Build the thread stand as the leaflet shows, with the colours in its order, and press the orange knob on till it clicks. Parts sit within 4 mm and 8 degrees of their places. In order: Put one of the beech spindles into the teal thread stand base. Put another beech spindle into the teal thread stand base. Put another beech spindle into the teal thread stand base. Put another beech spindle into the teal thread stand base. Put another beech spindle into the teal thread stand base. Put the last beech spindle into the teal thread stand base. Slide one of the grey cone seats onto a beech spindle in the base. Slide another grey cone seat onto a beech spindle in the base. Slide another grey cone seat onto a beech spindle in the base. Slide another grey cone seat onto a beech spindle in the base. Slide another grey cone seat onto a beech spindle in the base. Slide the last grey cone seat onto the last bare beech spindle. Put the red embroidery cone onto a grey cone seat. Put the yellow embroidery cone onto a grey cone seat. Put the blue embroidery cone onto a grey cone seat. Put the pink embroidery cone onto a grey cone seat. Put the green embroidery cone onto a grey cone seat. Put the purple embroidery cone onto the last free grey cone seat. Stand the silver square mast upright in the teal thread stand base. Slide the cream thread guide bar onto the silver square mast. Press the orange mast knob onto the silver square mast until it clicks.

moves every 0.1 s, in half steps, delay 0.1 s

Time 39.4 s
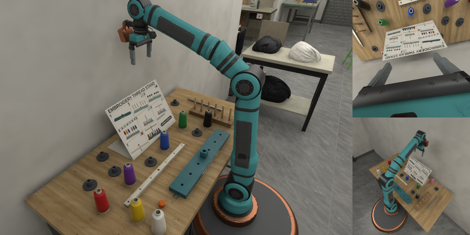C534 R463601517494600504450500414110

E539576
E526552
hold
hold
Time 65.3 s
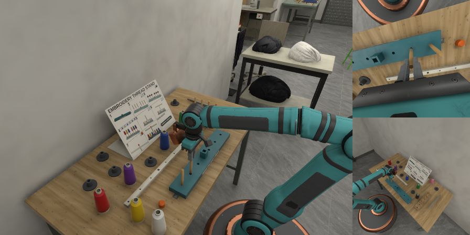C534 R525687439500600501448500414011

hold
R500502500
R500506500
R500510500
R500512500
R502512499
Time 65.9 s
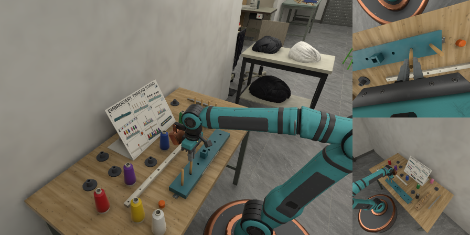C534 R525688439500600501448500414011

R502512499
R502512499
R502512499
R502512499
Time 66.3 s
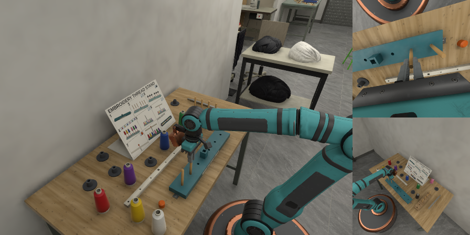C534 R525690439500600501448500414011

R502512499
R502512499
R502512499500500500515
hold
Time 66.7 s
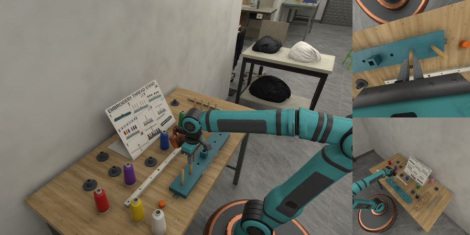C534 R525693439500600501448500414011

hold
hold
hold
hold
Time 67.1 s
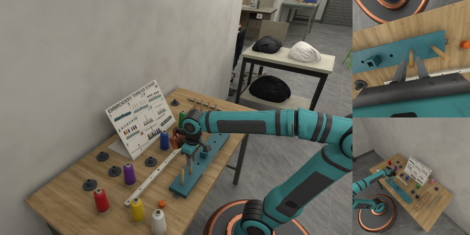C534 R525694439500600501448500414026

hold
hold
hold
hold
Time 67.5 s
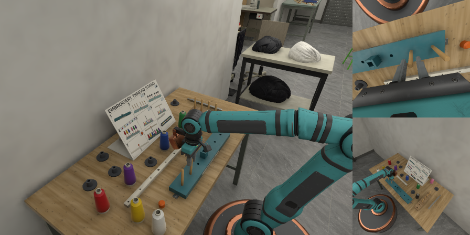C534 R525694439500600501448500414026

hold
hold
hold
hold
